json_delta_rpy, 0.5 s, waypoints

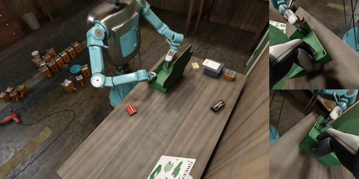R 428 -127 847, 1 7 -100, 8 99 7, 4, tips 16 39 123, 21 57 124, 4 58 122. L 441 108 860, -1 15 -99, -6 99 15, 36, tips 15 -20 124, 21 -70 124, 4 -74 124. Base. Camera 876 -799 1804, -43 45 -79, 79 60 -9

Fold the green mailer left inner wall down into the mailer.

{"right": {"position": {"x": 0.0, "y": 1.8, "z": 0.5}, "rotation": {"roll": 0.2, "pitch": 0.0, "yaw": 0.1}, "grip": 0.00, "thumb": {"thumb_x": 2.5, "thumb_y": 21.8, "thumb_z": -9.4}, "index": {"index_x": -1.2, "index_y": -14.8, "index_z": -6.7}, "middle": {"middle_x": -0.1, "middle_y": -6.3, "middle_z": -3.2}}, "left": {"position": {"x": 0.8, "y": 5.6, "z": -8.0}, "rotation": {"roll": 1.7, "pitch": 0.4, "yaw": 0.9}, "grip": 0.20, "thumb": {"thumb_x": 0.9, "thumb_y": -7.7, "thumb_z": -0.7}, "index": {"index_x": 0.0, "index_y": 0.8, "index_z": 0.4}, "middle": {"middle_x": 0.0, "middle_y": 1.5, "middle_z": 0.2}}, "base": {"forward": 0.0, "left": 0.4, "turn_left": 0.0}}
